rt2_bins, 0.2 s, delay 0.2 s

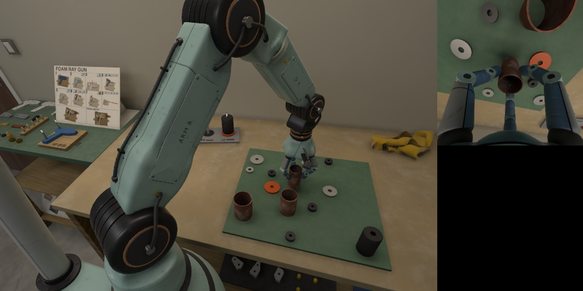R 401 -269 78, 0 -1 -100, 22 98 0, 35, tips 0 -25 146, 22 13 146, -22 12 146. Base. Camera -204 -253 664, 73 29 -62, 30 -95 -9

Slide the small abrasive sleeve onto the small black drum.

0 131 135 157 128 128 128 219 128 128 128 128 128 128 128 128 128 128 128 128
